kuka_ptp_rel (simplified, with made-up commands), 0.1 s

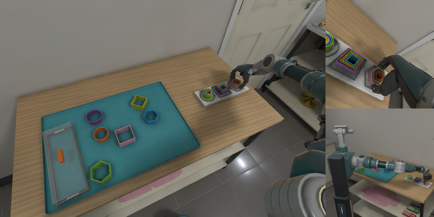R joints 96 100 -121 58 121 -34 -30, 326 -763 861, 0 0 -100, 90 -44 0, 52, tips 16 12 124, 24 79 125, 6 79 126, -10 43 56, -22 42 51. Torso joints 685. Base. Camera 231 10 1493, 36 -47 -80, -77 -64 3

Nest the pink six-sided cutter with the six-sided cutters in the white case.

PTP_REL {A1 -0.31, A2 0.41, A3 1.47, A4 0.47, A5 -1.49, A6 -0.73, A7 0.91}
GRIP(59.4)
SET_thumb({thumb_x -0.1, thumb_y -2.8, thumb_z 0.0})
SET_index({index_x 0.0, index_y 3.5, index_z 0.0})
SET_middle({middle_x 0.0, middle_y 3.8, middle_z 0.0})
SET_ring({ring_x 0.1, ring_y -0.2, ring_z 1.7})
SET_little({little_x -0.2, little_y -1.0, little_z 1.5})
